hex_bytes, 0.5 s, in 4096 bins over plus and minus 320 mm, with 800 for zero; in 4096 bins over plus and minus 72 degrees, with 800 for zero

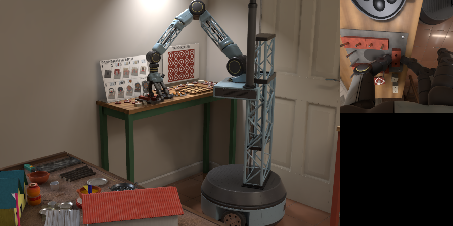R -107 727 3241, 3 100 -4, 70 -5 -72, 21, tips 0 -24 176, 30 110 168, 0 20 178, -30 110 168. Base. Camera 770, 0 25 97, 100 0 0

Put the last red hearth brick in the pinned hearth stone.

8096AC6E4800800800F668008008008007F58088008008008007F4809800800800
